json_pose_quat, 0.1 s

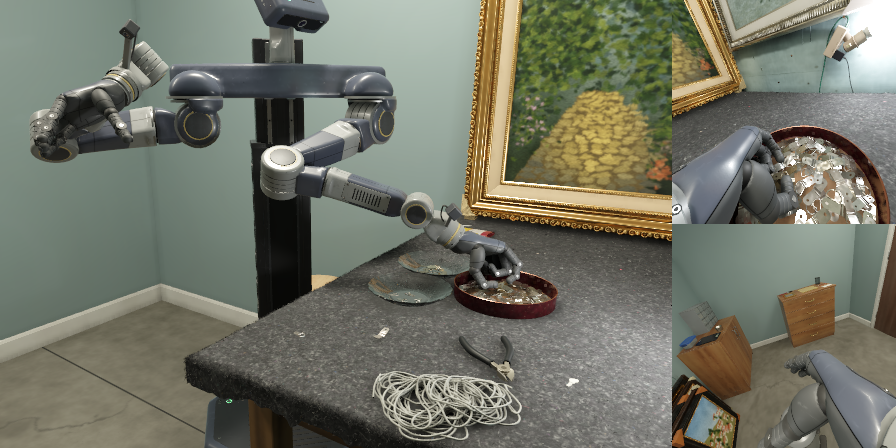R 452 -353 334, 74 20 -64, 26 -97 0, 96, tips 15 -12 123, 21 106 124, 4 106 125, -13 107 122, -28 104 102. L 437 402 18, 45 22 -87, 8 -98 -20, 10, tips 18 -29 107, 18 -65 108, 7 -43 71, -9 -40 61, -22 -41 55. Camera 1298 -120 392, -95 19 -24, 20 98 0
{"right": {"position": [0.452, -0.353, 0.334], "rotation": [0.055, -0.898, -0.118, -0.420], "gripper": 0.096, "thumb": [0.015, -0.012, 0.123], "index": [0.021, 0.106, 0.124], "middle": [0.004, 0.106, 0.125], "ring": [-0.013, 0.107, 0.122], "little": [-0.028, 0.104, 0.102]}, "left": {"position": [0.437, 0.402, 0.018], "rotation": [0.110, -0.966, -0.016, -0.235], "gripper": 0.010, "thumb": [0.018, -0.029, 0.107], "index": [0.018, -0.065, 0.108], "middle": [0.007, -0.043, 0.071], "ring": [-0.009, -0.040, 0.061], "little": [-0.022, -0.041, 0.055]}}

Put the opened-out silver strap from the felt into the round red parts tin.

{"left": {"position": [0.437, 0.403, 0.018], "thumb": [0.018, -0.029, 0.106], "index": [0.017, -0.065, 0.108], "middle": [0.006, -0.044, 0.073], "ring": [-0.009, -0.040, 0.063], "little": [-0.021, -0.040, 0.056]}}
